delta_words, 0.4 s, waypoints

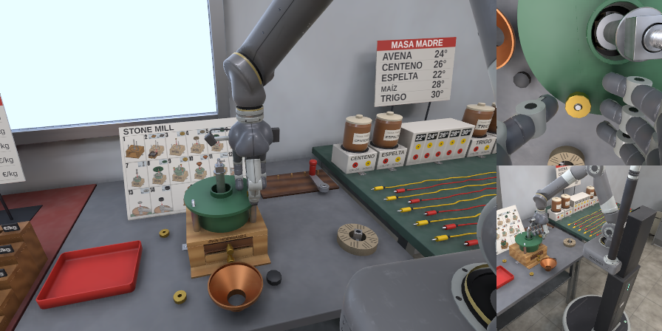R -1 348 579, 0 100 0, -9 0 100, 45, tips 0 -35 176, 30 32 178, 0 33 178, -30 32 178. Base. Camera 533, -1 44 90, 100 3 0

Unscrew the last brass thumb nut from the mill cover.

R right 17 up 1 away 17 cw 23 close 10t500500500i500500500m500500500r500500499 B500500500
